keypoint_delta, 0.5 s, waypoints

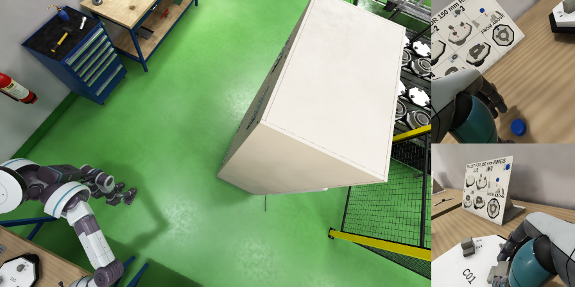R -1398 1661 -549, 68 73 5, 8 -1 -100, 24, tips 21 34 153, 29 78 155, 6 79 154. L -896 1716 -661, -2 100 -3, 64 3 76, 50, tips 22 -22 153, 30 -93 154, 6 -93 154. Base. Camera 1769, 10 95 31, 99 -11 0

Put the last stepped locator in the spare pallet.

R500511499501500487499501516t503526492i500482494m500491497 L501500500496500496501499503t500500500i500500500m500501500 B500500500
